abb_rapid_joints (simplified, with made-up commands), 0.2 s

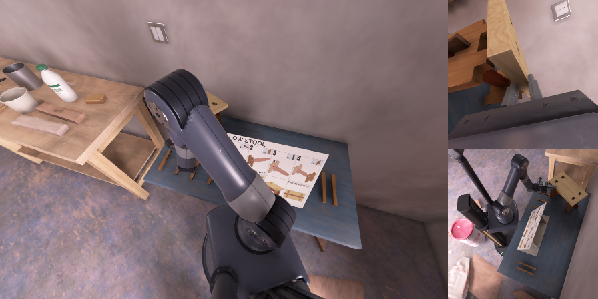R joints -36 52 111 -129 74 78, 548 155 241, 97 -20 -10, 9 -3 100, 22. Torso joints 573. Base. Camera 10 137 806, 53 -14 -83, -25 -97 0
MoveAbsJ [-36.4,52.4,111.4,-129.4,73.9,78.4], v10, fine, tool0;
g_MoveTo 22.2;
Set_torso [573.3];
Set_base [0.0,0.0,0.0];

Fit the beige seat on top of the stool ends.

MoveAbsJ [-37.3,53.4,110.8,-128.4,75.8,78.5], v20, fine, tool0;
g_MoveTo 10.9;
Set_base [0.0,-0.2,0.0];
